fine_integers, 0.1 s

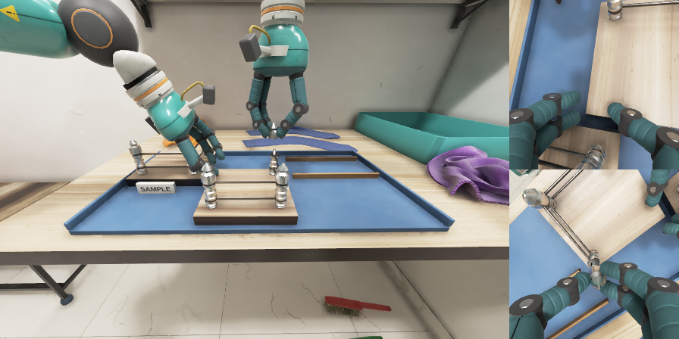R 507 -44 123, 0 0 -100, 59 81 0, 9, tips 0 -12 145, 12 14 146, -12 13 146. L 515 80 51, 25 -43 -87, -97 -7 -25, 28, tips 0 23 145, 12 -22 147, -12 -22 147. Base. Head -1 28. Camera 192 -1 202, 89 -1 -46, -1 -100 0
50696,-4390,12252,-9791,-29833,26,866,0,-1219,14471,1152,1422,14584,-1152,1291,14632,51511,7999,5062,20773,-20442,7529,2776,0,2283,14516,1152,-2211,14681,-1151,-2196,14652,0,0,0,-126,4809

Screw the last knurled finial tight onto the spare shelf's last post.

50736,-4446,11629,-9486,-29990,-19,0,0,-518,14271,1152,822,14384,-1152,691,14432,51511,8039,4723,20796,-20459,7518,3118,0,2597,14707,1151,-2200,14686,-1152,-2257,14654,-8,-4,0,-124,4788
